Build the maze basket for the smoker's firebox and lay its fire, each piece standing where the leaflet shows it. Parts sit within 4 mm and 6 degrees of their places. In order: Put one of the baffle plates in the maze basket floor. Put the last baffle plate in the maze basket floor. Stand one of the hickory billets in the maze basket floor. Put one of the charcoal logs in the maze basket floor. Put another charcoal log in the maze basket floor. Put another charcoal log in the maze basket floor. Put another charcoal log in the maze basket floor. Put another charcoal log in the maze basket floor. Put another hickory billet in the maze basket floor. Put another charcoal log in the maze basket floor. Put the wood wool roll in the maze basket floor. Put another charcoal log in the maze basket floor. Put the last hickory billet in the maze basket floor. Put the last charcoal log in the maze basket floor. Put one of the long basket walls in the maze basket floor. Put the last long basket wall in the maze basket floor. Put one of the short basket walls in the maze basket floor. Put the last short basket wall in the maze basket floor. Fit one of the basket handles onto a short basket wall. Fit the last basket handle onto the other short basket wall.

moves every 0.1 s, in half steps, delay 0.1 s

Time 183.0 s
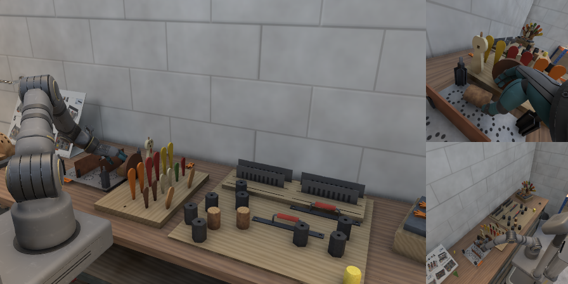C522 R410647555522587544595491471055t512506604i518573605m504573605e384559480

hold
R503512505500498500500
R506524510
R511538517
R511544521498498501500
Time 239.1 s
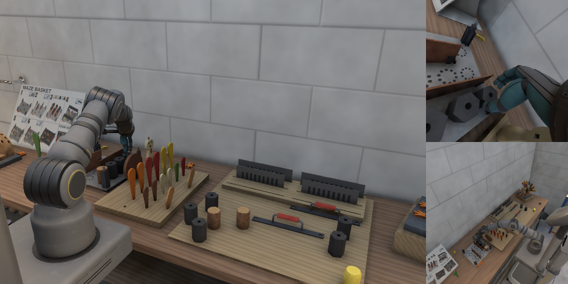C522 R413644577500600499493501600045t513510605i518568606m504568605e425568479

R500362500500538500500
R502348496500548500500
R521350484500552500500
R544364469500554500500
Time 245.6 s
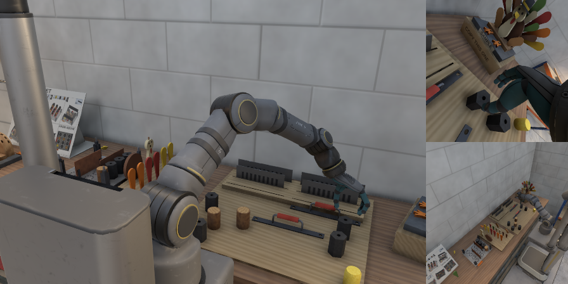C522 R597639464500600500590500456050t513508605i518570606m504571605e511560435

hold
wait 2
R499512498
R499526498497500499500
R499540498
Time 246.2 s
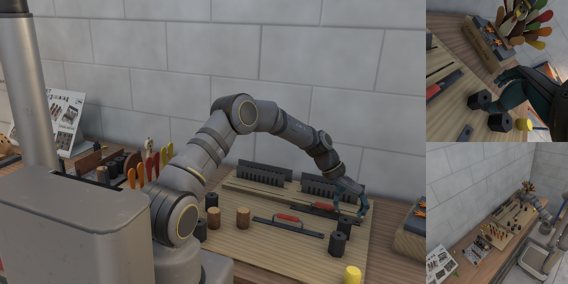C522 R597641464500600500590500456050t513508605i518570606m504571605e512561436

R500544500t500502500i500498500m500497500
R500540500t500505500i500496500m500495500
R500532500i500496500m500495500
R500522500t500504500i500495500m500495500
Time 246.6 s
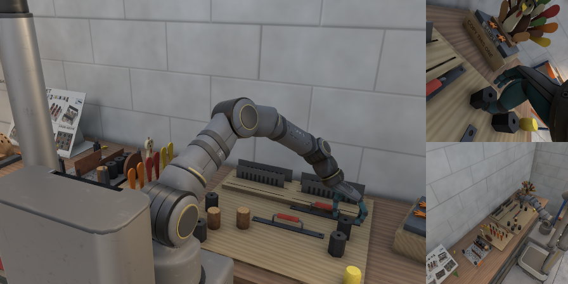C522 R597647464500600499590499456044t513511605i518568606m504567605e512564438

Rt500504500i500495500m500495500
Rt499504500i500495500m500495500
Rt499504500i500494500m500495500
Rt500499500i500494500m500499500
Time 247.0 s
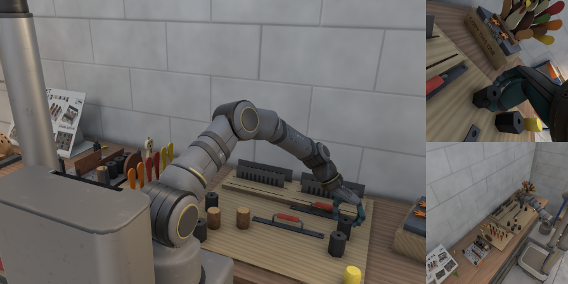C522 R597649464500600499590499457037t513514605i518563606m504563606e513565438

Rt500504499i500497499m500499499
Rt501510498i499496499m500498499
Rt501515497i499494498m500496499
hold
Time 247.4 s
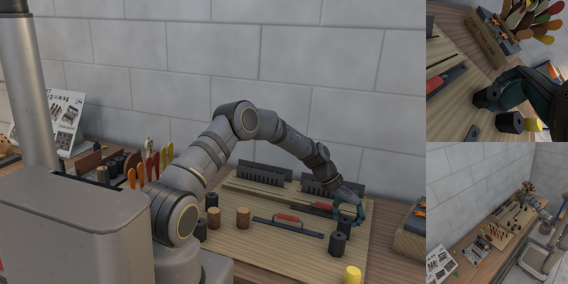C522 R597649464500600499590499457035t513515604i518561605m504562605e513565438

R500500500i500491498m500495499
hold
hold
R500478500
R500452500
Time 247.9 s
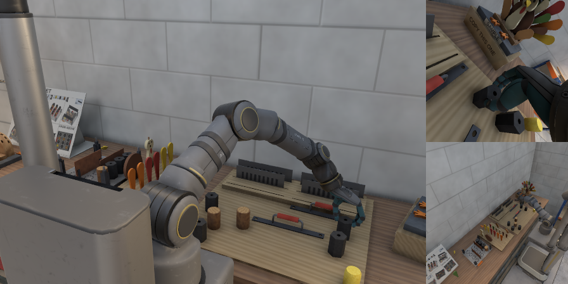C522 R597649464500600499590499457034t513515604i518561605m503562605e513565438

R500416500500498500500
R500388500500494500500
R498366501500484500500
R498352501500474500500
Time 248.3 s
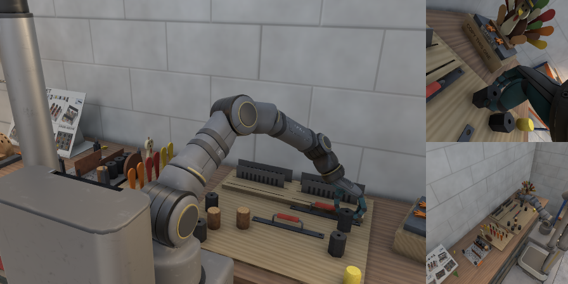C522 R597637464500600499591499458034t513515604i518561605m503562605e510558435

R499344498500466500500
R496342500500460500500
R478348507500458500500
R452362518500458500500
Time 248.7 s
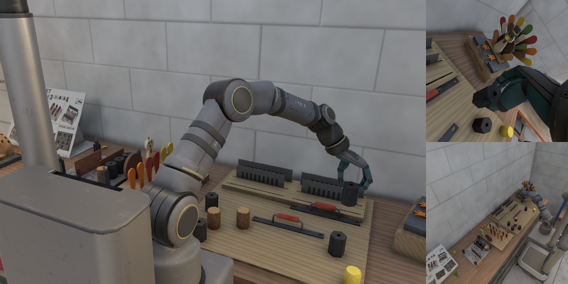C522 R597614465500600500597499474034t513515604i518561605m503562605e506547426

R416396532498458501500
R386430544498458501500
R367462552498458501500
R357482555500458500500
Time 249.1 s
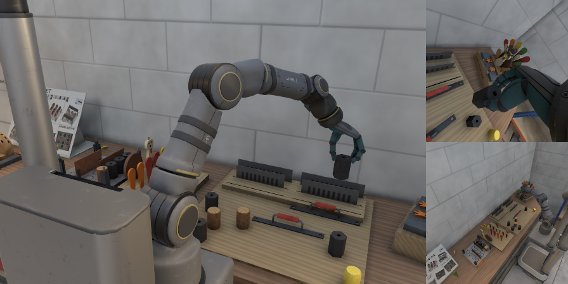C522 R585599469501600499600499496034t513515604i518561605m503562605e497538418

R354494558500458500500
R354500558500460500500
R351500557499460503500
R351500557499458503500
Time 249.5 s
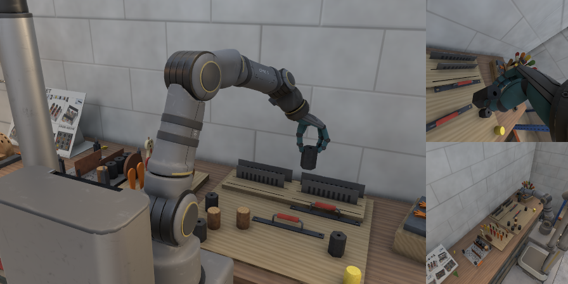C522 R563597478501600499598499518034t513515604i518561605m503562605e488533411

R351500557499458503500
R351500557498458501500
R351500557498458501500
R351500557498458501500
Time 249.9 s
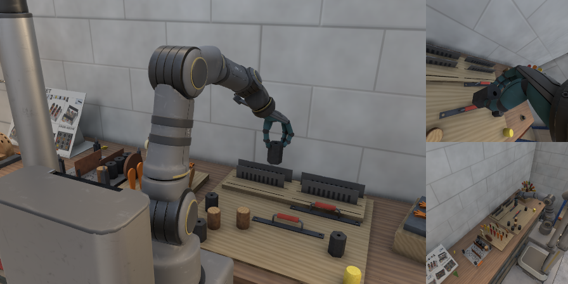C522 R540597487501600499592499539034t513515604i518561605m503562605e483531406

R354500558498458501500
R354500558501458502500
R354500558501458502500
R353500556501458502500
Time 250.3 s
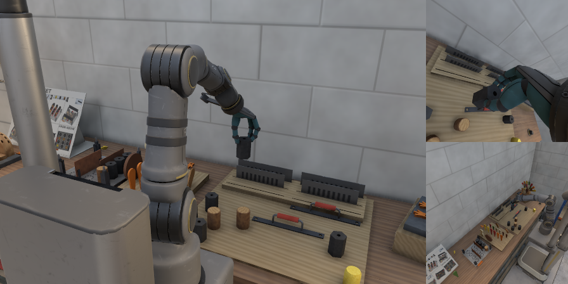C522 R518597496501600499581499558034t513515604i518561605m503562605e480530405

R351500557498458501500
R351500557498458501500
R352500559498458501500
R354500558500458500500
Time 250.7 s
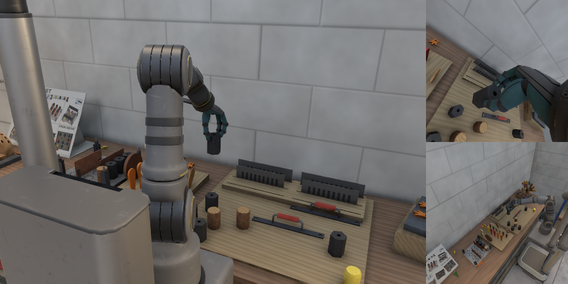C522 R495597504501600499567500574034t513515604i518561605m503562605e478531408

R354500558501458502500
R354500558501458502500
R351500557501458502500
R351500557501458502500
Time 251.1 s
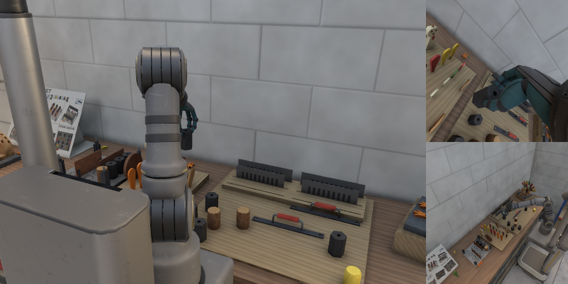C522 R473598513502600499549500587034t513515604i518561605m503562605e475533415

R353500556500458500500
R353500556500458500500
R354498558500458500500
R356500556501458502500
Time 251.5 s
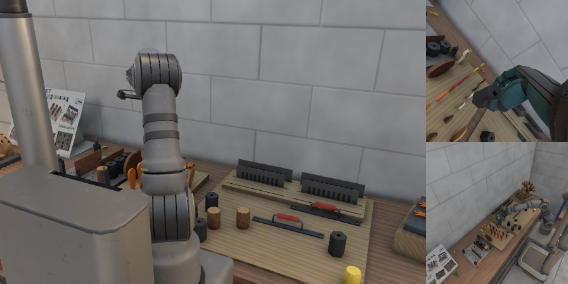C522 R453598521502600499532500595034t513515604i518561605m503562605e471537422

R361500553501458502500
R372500548501458502500
R391498541501462502500
R411498535501466502500
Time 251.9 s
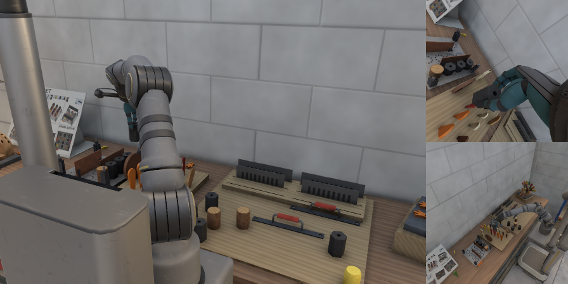C522 R429598530502600499507501600034t513515604i518561605m503562605e464548435

R444498524501476502500
hold
hold
hold
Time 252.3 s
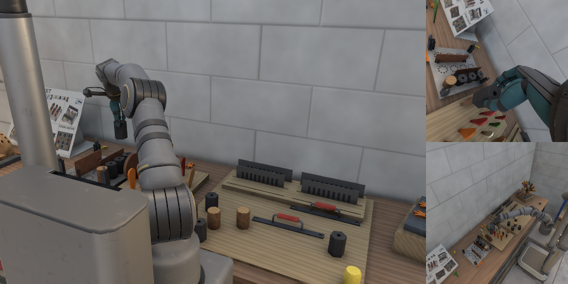C522 R420598534502600499495501600034t513515604i518561605m503562605e461553440

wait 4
R503498498
hold
R503496498
R504496500
hold
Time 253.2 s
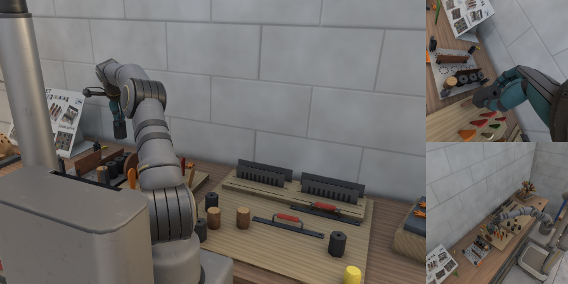C522 R420598534502600500494500600034t513515604i518561605m503562605e461553439

hold
hold
hold
Rt499512498m500494498 B500508500
B500521500
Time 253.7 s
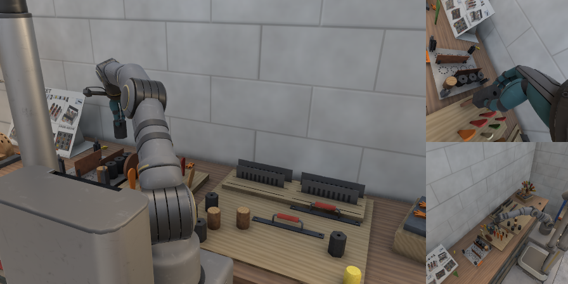C522 R420598534502600500494500600034t513515604i518561605m503562605e461553440

B500538501
B500551501
B500560501
B500563501
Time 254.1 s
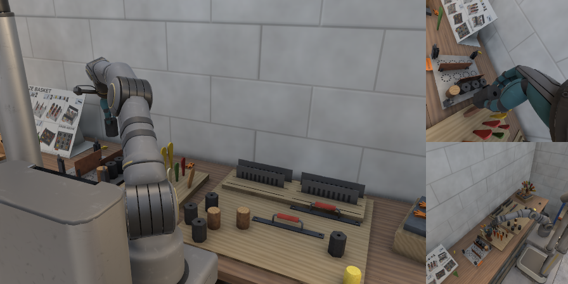C522 R405598541502600500494500600034t512515604i518561605m503561605e444553447

Rt501513498 B500561501
B500555501
B500545501
B500532501
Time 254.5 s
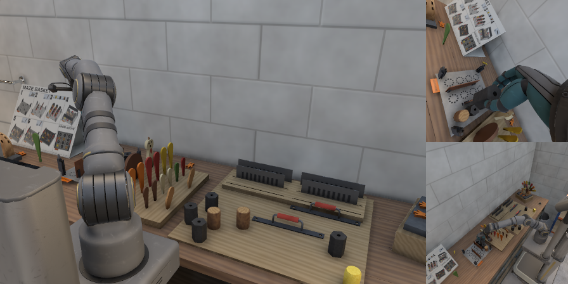C522 R383598551502600500494501600034t512515604i518561605m503561605e424553456

B500516500
hold
hold
hold
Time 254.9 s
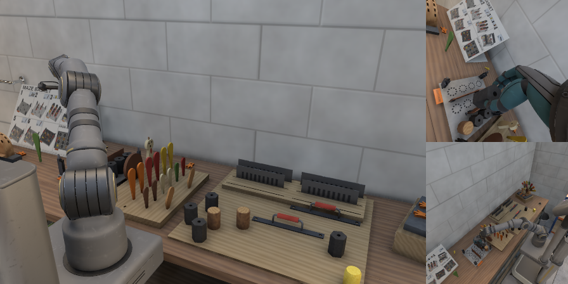C522 R378597553502600500494500600034t512515604i518561605m503561605e420552458

hold
Rt502513498
hold
hold
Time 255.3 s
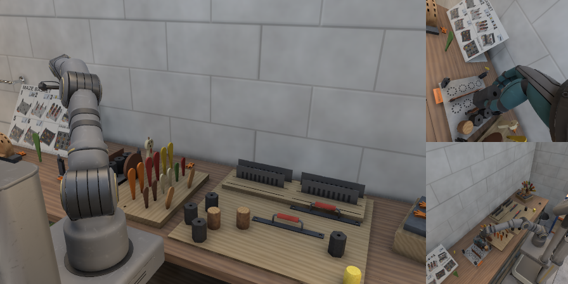C522 R378598553502600500494501600034t512515604i518561605m503561605e420553458

hold
R506524498
R509550499
R510586501
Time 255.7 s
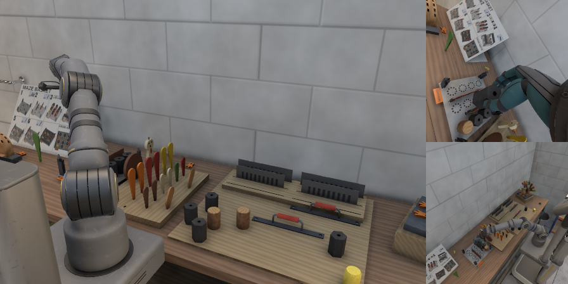C522 R378599553502600500494501600034t513515605i518561605m503561605e420553458

R507610500
R504624500502498499500
R503624498
R502608496
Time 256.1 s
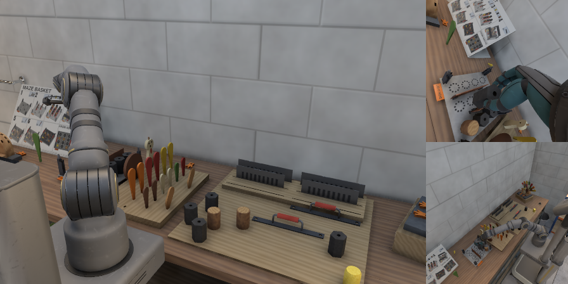C522 R379613553502600500494500600034t513515605i518561605m503561605e420554459

R503588498
R503558498
R502532499
R502512499
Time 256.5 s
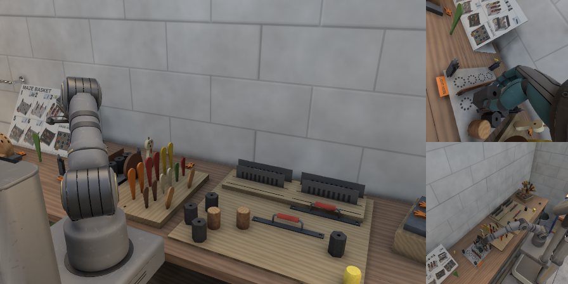C522 R379628553502600500493500600034t513515605i518561605m503561605e418557461

hold
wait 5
R500496500
hold
hold
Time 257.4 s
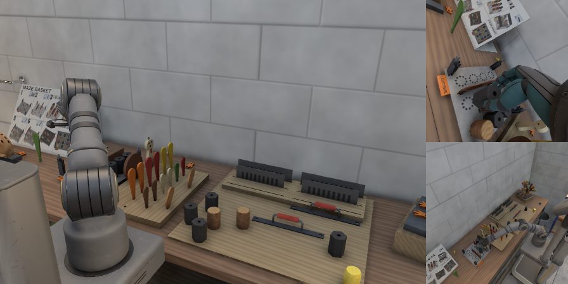C522 R379629553502600500493500600034t513515605i518561605m503561605e418557461

hold
hold
R504510502499500503500
R507524503498500504500
R507542503
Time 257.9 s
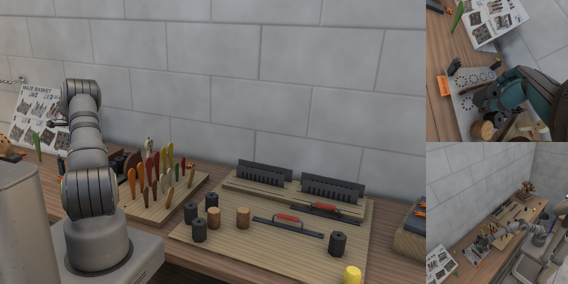C522 R379630553502600500493500600034t513515605i518561605m503561605e418558462

R506556501499500503500
R503566501
R502568499
R502562499
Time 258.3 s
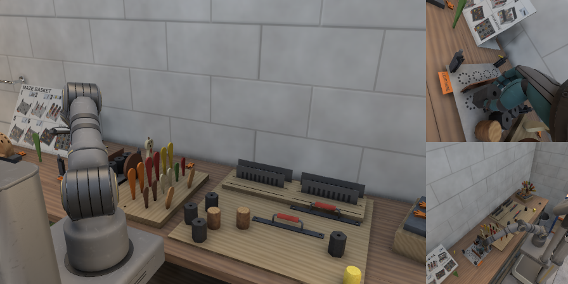C522 R379638553501600500493500600034t513515605i518561605m503561605e418560463

R502552499
R502540499
R502528499t500510498i500494499m500497499
Rt500503500i500498500m500499500
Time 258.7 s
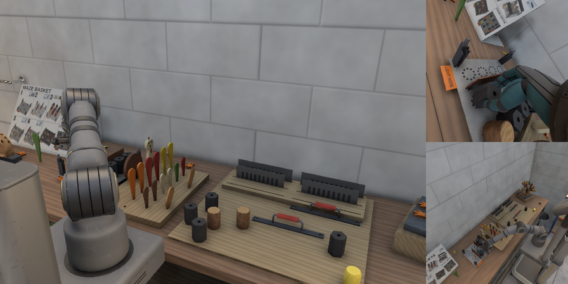C522 R379647553501600500493500600034t513515604i518561605m503561605e416564465

Rt500499500i500501500m500501500
Rt500499500i500501500m500501500
Rt500498500i500502500m500502500
Rt500498500i500502500m500503500
Rt500497500i500503500
Rt500499500i500503500m500503500
hold
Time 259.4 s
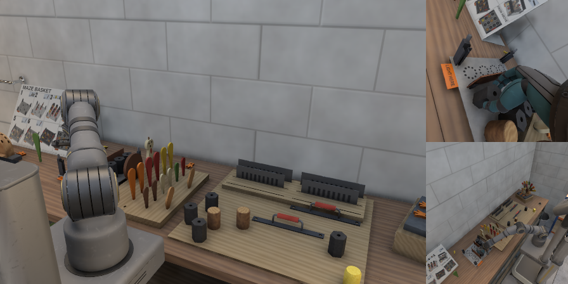C522 R379648553501600500493500600042t513511605i518565605m503566605e415565465

Rt500501500
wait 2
R503476501
R503450501t500498500i500503500m500503500
R503416501500506500500t500496500i500505500m500504500
R503392498500510500500
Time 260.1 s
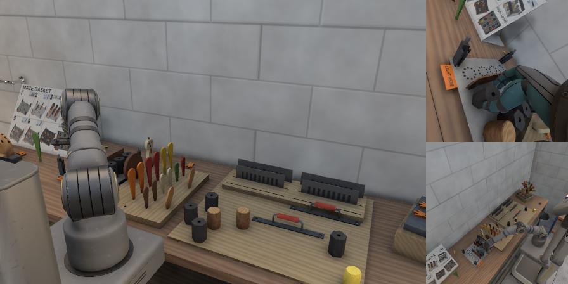C522 R379646553500600500493500600043t513511605i518566605m503567605e416564465

R518374491500516500500t500498500
R540374481500518500500
R576400466500520500500
R606434451498522501500
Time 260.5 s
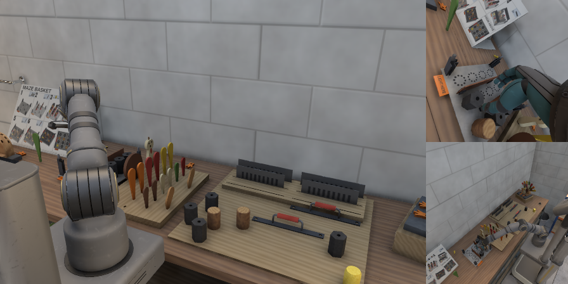C522 R382627552500600500500500600050t513508605i518571605m503570605e419553458

R630466440498522501500
R642486436498522501500
R647496432499522498500
R648500431499522498500
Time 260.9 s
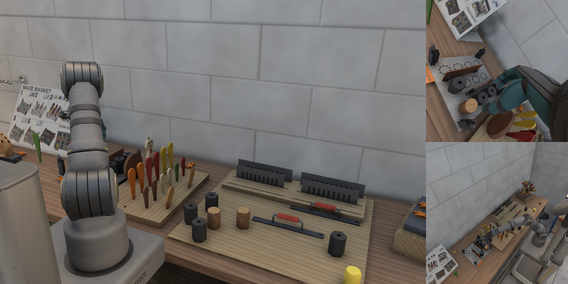C522 R400620544500600500512500599050t513508605i518571605m503570605e427542448

R647500432499522498500
R649500433497522499500
R647500432498522501500
R647500432498522501500
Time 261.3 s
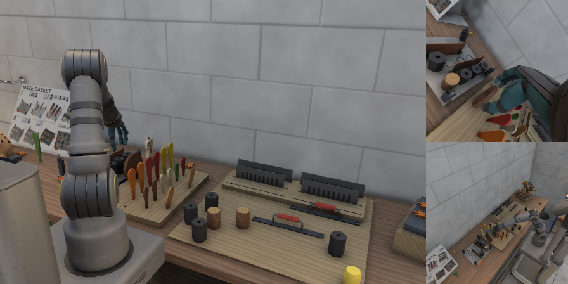C522 R422620534500600500523500597050t513508605i518571605m503570605e432535438

R647500432500524500500
R647500432499522498500
R647500432499524498500
R645500434499522498500
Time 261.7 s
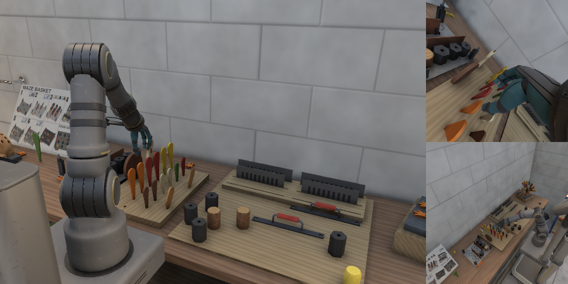C522 R444620523500600500534500594050t513508605i518571605m503570605e437532430

R645500434500522500500
R645500434498522501500
R648500434498522501500
R648498434500522500500
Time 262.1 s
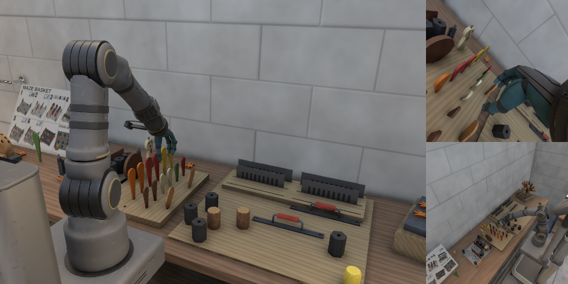C522 R466621513500600500545500589050t513508605i518571605m503570605e440531425

R648498434499522498500
R647498432499522498500
R647500432499522498500
R647500432500522500500
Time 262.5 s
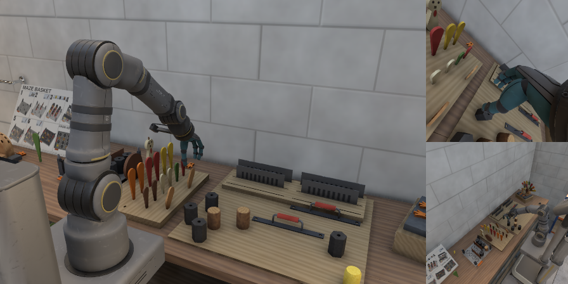C522 R488620503500600500555500584050t513508605i518571605m503570605e444531423

R648500434500522500500
R647500432500522500500
R645498434499522498500
R647500432499522498500
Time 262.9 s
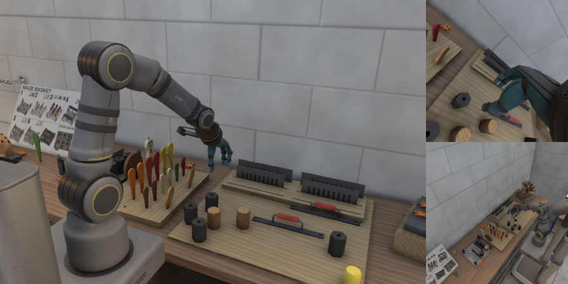C522 R507620495499600500563501578050t513508605i518571605m503570605e448531424

R645500434499522498500
R647500432500522500500
R645500434502522499500
R647500432502522499500e574532500
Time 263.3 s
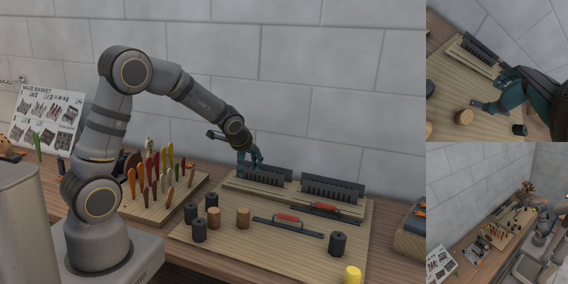C522 R532620483499600499572501569050t513508605i518571605m503570605e460535426

R644500432501522497500e575538499
R645500429499522498500
R640500425499522498500
R636500420500524500500
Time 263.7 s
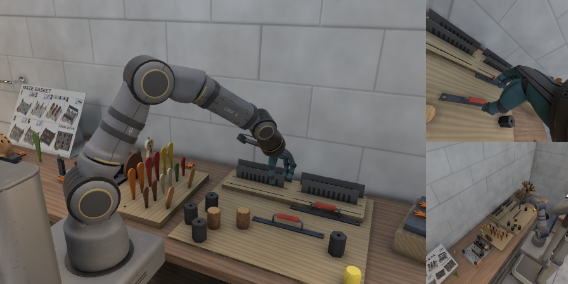C522 R554620473499600499580501560050t513508605i518571605m503570605e471541426

R632500413500524500500
R627502405502524499500
R615514398501522497500
R602534399501522497500
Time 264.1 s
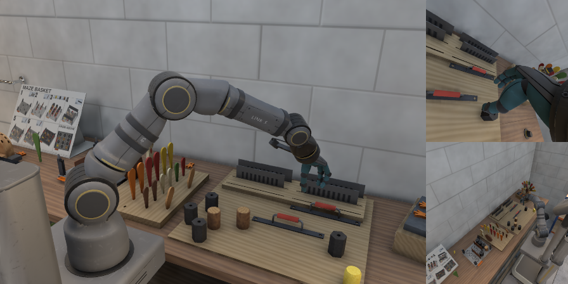C522 R571620462499600500586501551050t513508605i518571605m503570605e480548425

R574564419499522498500
R548590445499522498500
R525598472499520498500
R510590489499518498500
